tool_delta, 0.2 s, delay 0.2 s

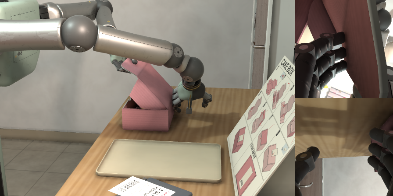R 148 462 1383, 8 71 70, -99 1 11, 71, tips 0 -45 145, 23 43 147, 0 44 147, -23 44 147. L -54 315 1373, 43 19 -88, 32 -95 -5, 0, tips 0 13 144, 23 -6 147, 0 -2 145, -23 1 144. Base. Camera 508, 0 30 95, 100 2 0

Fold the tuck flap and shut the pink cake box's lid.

R500500500500500500501t500500500i500501500m500500500r500500500 L505494504480499529500t500478488i500518491m500512494r500505498
